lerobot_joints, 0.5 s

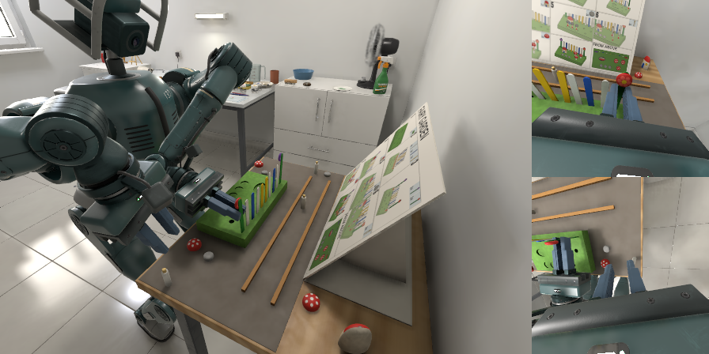R joints 126 69 -108 115 -66 84 -143, 400 -262 131, 10 26 -96, 15 -96 -24, 24. L joints 118 -20 -118 106 -133 96 -48, 443 -111 87, 96 2 -27, 1 -100 -5, 11. Torso joints 235. Base. Camera 671 -448 432, -37 76 -54, 90 44 0
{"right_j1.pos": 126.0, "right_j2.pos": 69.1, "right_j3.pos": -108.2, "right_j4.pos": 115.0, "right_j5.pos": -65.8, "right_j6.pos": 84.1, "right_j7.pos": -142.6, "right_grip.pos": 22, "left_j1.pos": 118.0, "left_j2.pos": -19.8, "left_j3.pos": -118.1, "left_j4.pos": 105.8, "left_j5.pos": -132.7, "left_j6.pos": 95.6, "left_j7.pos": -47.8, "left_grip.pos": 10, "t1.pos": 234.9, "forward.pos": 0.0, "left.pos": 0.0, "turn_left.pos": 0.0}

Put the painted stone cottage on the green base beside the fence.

{"right_j1.pos": 126.0, "right_j2.pos": 69.1, "right_j3.pos": -108.2, "right_j4.pos": 115.0, "right_j5.pos": -65.8, "right_j6.pos": 84.1, "right_j7.pos": -142.6, "right_grip.pos": 22, "left_j1.pos": 118.1, "left_j2.pos": -19.6, "left_j3.pos": -117.9, "left_j4.pos": 105.8, "left_j5.pos": -132.3, "left_j6.pos": 95.4, "left_j7.pos": -48.3, "left_grip.pos": 24, "t1.pos": 234.8, "forward.pos": 0.0, "left.pos": 0.0, "turn_left.pos": 0.0}
